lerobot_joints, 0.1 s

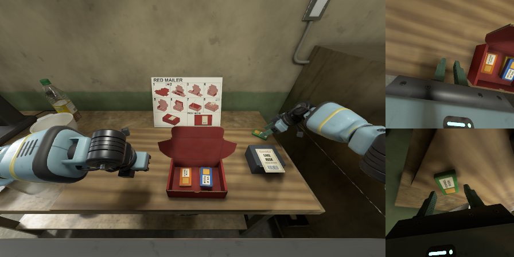R joints 93 42 -97 42 -58 59 -61, 648 -404 936, 31 39 -87, -77 63 0, 66. L joints 86 51 -80 136 -119 93 -99, 378 190 1003, 33 0 -94, -1 -100 0, 20. Torso joints 497. Base. Head 0 42. Camera 124 0 1428, 74 0 -67, 0 -100 0
{"right_j1.pos": 93.0, "right_j2.pos": 42.1, "right_j3.pos": -97.1, "right_j4.pos": 42.1, "right_j5.pos": -57.7, "right_j6.pos": 58.8, "right_j7.pos": -61.5, "right_grip.pos": 60, "left_j1.pos": 85.8, "left_j2.pos": 51.1, "left_j3.pos": -80.0, "left_j4.pos": 136.0, "left_j5.pos": -118.9, "left_j6.pos": 92.6, "left_j7.pos": -98.5, "left_grip.pos": 18, "t1.pos": 496.5, "forward.pos": 0.0, "left.pos": 0.0, "turn_left.pos": 0.0, "pan.pos": 0.0, "tilt.pos": 42.0}

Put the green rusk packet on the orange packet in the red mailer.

{"right_j1.pos": 90.4, "right_j2.pos": 37.8, "right_j3.pos": -95.9, "right_j4.pos": 35.8, "right_j5.pos": -56.8, "right_j6.pos": 58.3, "right_j7.pos": -64.3, "right_grip.pos": 60, "left_j1.pos": 85.8, "left_j2.pos": 51.0, "left_j3.pos": -80.0, "left_j4.pos": 136.1, "left_j5.pos": -118.9, "left_j6.pos": 92.7, "left_j7.pos": -98.4, "left_grip.pos": 18, "t1.pos": 496.5, "forward.pos": -0.1, "left.pos": 0.1, "turn_left.pos": 0.0, "pan.pos": 0.0, "tilt.pos": 42.0}
